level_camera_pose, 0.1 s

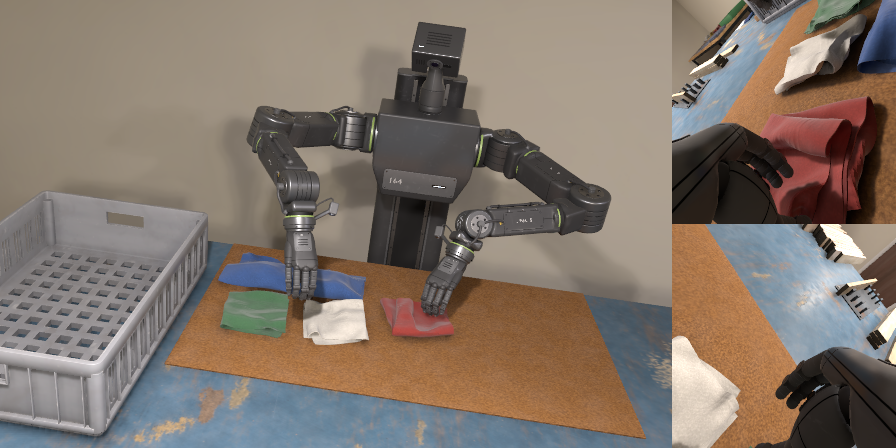R 5 694 1204, -3 99 14, 23 14 -96, 40, tips 13 13 105, 18 66 105, 3 66 105, -11 66 102, -23 68 92. L 299 775 1312, 0 100 0, 63 0 78, 34, tips 12 -16 104, 18 -63 106, 3 -63 106, -11 -63 102, -23 -65 92. Base. Camera 807, 4 41 91, 99 -10 0
R501673551497599514523514404040t500500500i500500500m500500500r500500500l500500500 L575694578500600500563500578034t500500500i500500500m500500500r500500500l500500500 B500500500

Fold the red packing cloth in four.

Ri500499500l500499500 L575696578500600500564500577034i501501499m500501500
